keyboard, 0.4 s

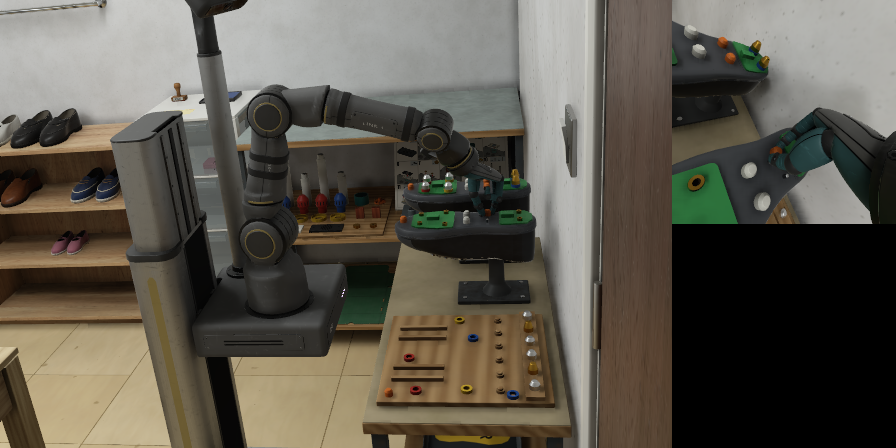R 240 607 1478, 0 100 0, 96 0 27, 3, tips 13 29 104, 13 50 106, 6 38 52. Base. Camera 790, -4 38 92, 99 11 0

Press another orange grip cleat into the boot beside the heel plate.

> z5 thumb 0 -6 1 index -1 7 0
